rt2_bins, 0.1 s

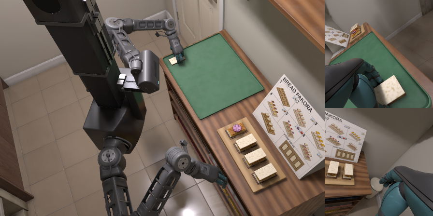R 451 -252 1134, 0 0 -100, 100 0 0, 96, tips 15 -12 123, 21 106 124, 4 106 125, -13 107 122. L 125 602 823, 0 0 -100, -60 80 0, 52, tips 15 -13 125, 24 -80 125, 6 -81 125, -10 -40 66. Base. Camera 541 -691 2404, -23 49 -84, 97 21 -14

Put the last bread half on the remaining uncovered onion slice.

0 128 128 128 128 128 128 0 128 128 128 128 128 128 128 128 128 128 128 128 128 128 128 128 128 128 136 128 126 128 128 130 128 128 130 128 128 128 128 128 128 128
